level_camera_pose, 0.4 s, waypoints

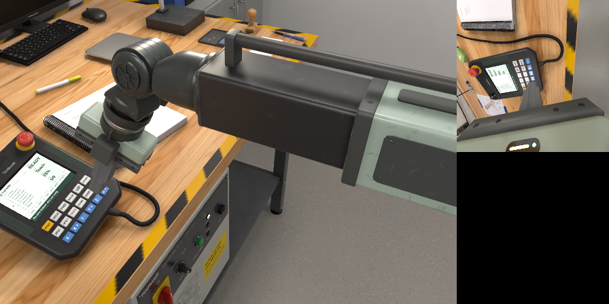R -222 500 511, -43 90 7, 84 43 -32, 0. Camera 1514, 0 64 76, 100 0 0
R444625378457590507584543468000

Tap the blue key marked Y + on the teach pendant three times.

R444636378457590507585542468000
